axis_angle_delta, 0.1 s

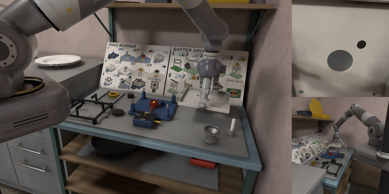R 728 -133 887, 1 0 -100, 89 45 0, 152, tips 0 -111 163, 30 109 165, 0 109 165, -30 110 165. Base. Camera -9 -561 1231, 61 68 -39, 75 -66 2

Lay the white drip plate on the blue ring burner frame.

position: -1.8 3.1 1.0; rotation: 0.02 0.03 -1.00 14.8; thumb: 0.0 2.1 1.1; index: 0.0 -1.0 0.5; middle: 0.0 -1.2 0.6; ring: 0.0 -1.4 0.7
base: 0.0 0.0 0.0
